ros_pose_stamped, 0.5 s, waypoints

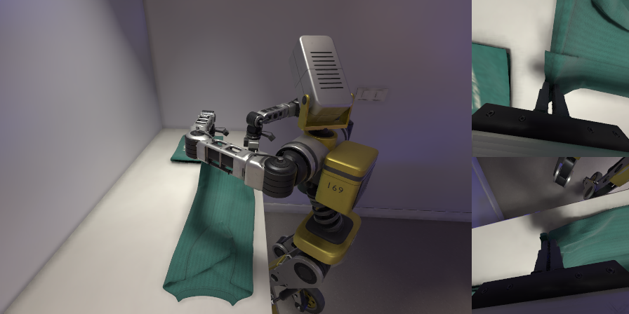R 371 -93 122, 0 0 -100, -62 78 0, 3. L 546 38 122, 4 2 -100, -62 79 -1, 8. Base. Camera -194 673 685, 57 -65 -50, -75 -67 2
right_pose: {position: {x: 0.3709, y: -0.0926, z: 0.1222}, orientation: {x: -0.331, y: 0.944, z: -0.001, w: 0.002}}
right_gripper: {position: 0.0030}
left_pose: {position: {x: 0.5463, y: 0.0384, z: 0.1217}, orientation: {x: -0.327, y: 0.945, z: 0.004, w: 0.020}}
left_gripper: {position: 0.0080}
base: {forward: 0.0000, left: 0.0000, turn_left: 0.000}

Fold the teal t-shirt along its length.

right_pose: {position: {x: 0.3496, y: -0.0630, z: 0.1731}, orientation: {x: -0.331, y: 0.944, z: -0.007, w: 0.003}}
right_gripper: {position: 0.0039}
left_pose: {position: {x: 0.5248, y: 0.0670, z: 0.1727}, orientation: {x: -0.326, y: 0.945, z: 0.000, w: 0.032}}
left_gripper: {position: 0.0065}
base: {forward: 0.0000, left: 0.0000, turn_left: 0.001}
